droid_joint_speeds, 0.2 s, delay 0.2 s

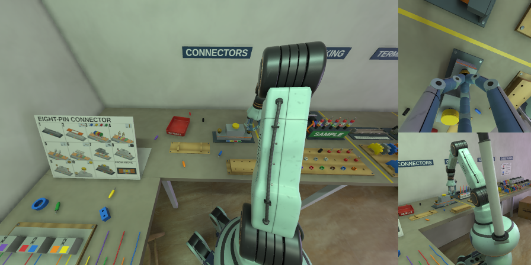R joints 62 25 95 12 55 166, 229 -453 82, 0 0 -100, -57 82 0, 0, tips 0 -7 146, 6 5 147, -7 4 147. Torso joints 157. Base. Head -45 45. Camera 39 153 609, 50 -50 -71, -70 -71 0

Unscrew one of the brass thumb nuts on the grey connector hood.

[-0.01, -0.01, 0.01, -0.02, 0.00, -2.00, 0.94, 0.000, 0.078, -0.052, -0.090, -0.050, -0.077, 0.089, -0.049, -0.076, -0.001, 0.000, 0.000, 0.00, 0.00, 0.00]
